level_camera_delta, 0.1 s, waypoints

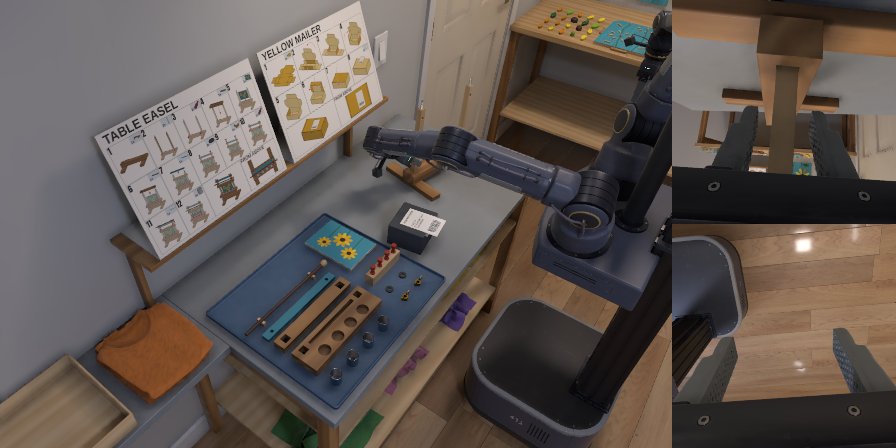R 961 876 1536, 0 100 0, 62 0 78, 76. L 249 1053 1423, 59 66 47, -63 1 78, 40. Base. Camera 1159, 0 69 73, 100 0 0

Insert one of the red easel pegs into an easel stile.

R500500499 L492491493500500501500 B500499500
